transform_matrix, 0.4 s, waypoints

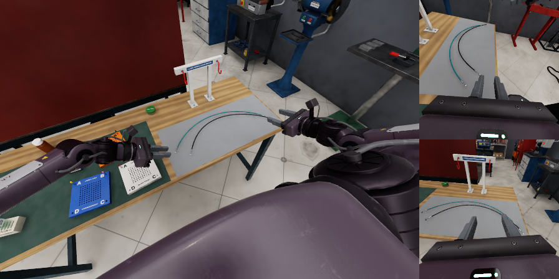R 389 -495 214, 90 4 -44, 10 -99 13, 56. L 487 -41 144, -8 -82 -56, -99 3 10, 22. Camera 118 -37 691, 51 -28 -82, -48 -88 0
right matrix: 0.425 0.102 0.899 0.389 0.158 -0.987 0.038 -0.495 0.891 0.126 -0.435 0.214; gripper: 0.056
left matrix: 0.070 -0.994 -0.079 0.487 -0.567 0.025 -0.823 -0.041 0.821 0.103 -0.562 0.144; gripper: 0.022

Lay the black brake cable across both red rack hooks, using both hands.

right matrix: 0.492 0.362 0.792 0.484 0.275 -0.927 0.254 -0.567 0.826 0.093 -0.556 0.211; gripper: 0.020
left matrix: 0.202 -0.971 0.127 0.564 -0.617 -0.227 -0.753 -0.162 0.760 0.074 -0.645 0.179
